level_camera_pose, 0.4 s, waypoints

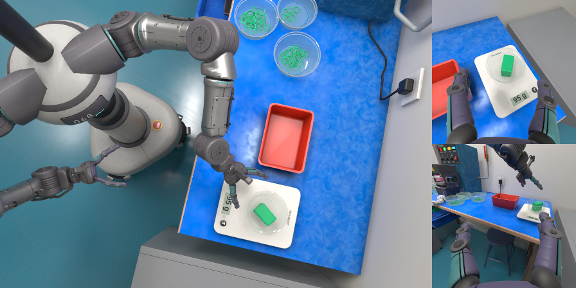R -231 898 72, 97 7 23, 23 -11 -97, 83, tips 0 -50 96, 8 49 97, -8 49 97. L 88 892 14, 55 66 -51, -68 0 -73, 83, tips 0 50 96, 8 -49 97, -8 -49 97. Camera 1056, 1 99 14, 100 -1 0
R442724268597507523523489403083t500500500i500500500m500500500 L522723253555566449432500427083t500500500i500500500m500500500

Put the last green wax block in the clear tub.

done
